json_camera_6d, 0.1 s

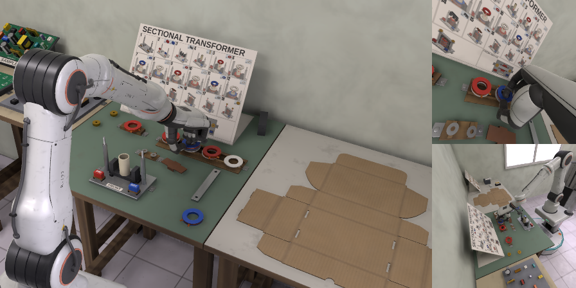R -89 12 1477, 3 77 64, 71 -46 52, 0, tips 24 52 154, 26 80 157, 10 64 89, -14 61 79, -31 60 72. Base. Camera 899, 5 -81 -58
{"arm": {"position": [-0.089, 0.012, 1.477], "rotation": [-0.699, -0.444, 0.561, 0.715, -0.464, 0.523], "gripper": 0.000, "thumb": [0.024, 0.052, 0.154], "index": [0.026, 0.080, 0.157], "middle": [0.010, 0.064, 0.089], "ring": [-0.014, 0.061, 0.079], "little": [-0.031, 0.060, 0.072]}, "base": [0.000, 0.000, 0.000]}

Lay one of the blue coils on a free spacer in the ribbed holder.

{"arm": {"position": [-0.089, 0.016, 1.480], "rotation": [-0.699, -0.444, 0.561, 0.715, -0.465, 0.522], "gripper": 0.000, "thumb": [0.026, 0.069, 0.146], "index": [0.029, 0.064, 0.147], "middle": [0.010, 0.064, 0.088], "ring": [-0.014, 0.061, 0.080], "little": [-0.031, 0.060, 0.072]}, "base": [0.000, 0.000, 0.000]}
